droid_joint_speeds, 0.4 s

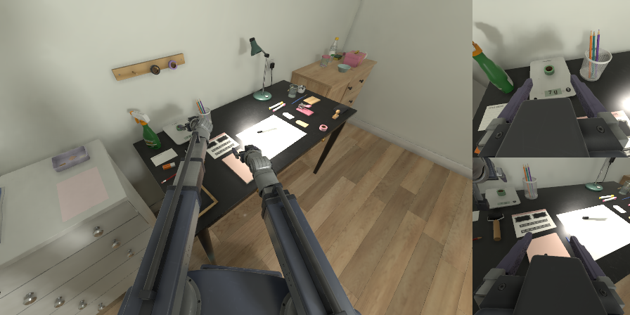R joints -18 2 8 0 -28 0, 638 27 137, 84 28 -47, 32 -95 0, 80. L joints 3 96 96 -50 -45 59, 803 336 140, 68 57 -46, 65 -76 0, 80. Torso joints 510. Camera 40 7 711, 68 6 -73, 9 -100 0

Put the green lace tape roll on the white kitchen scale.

done
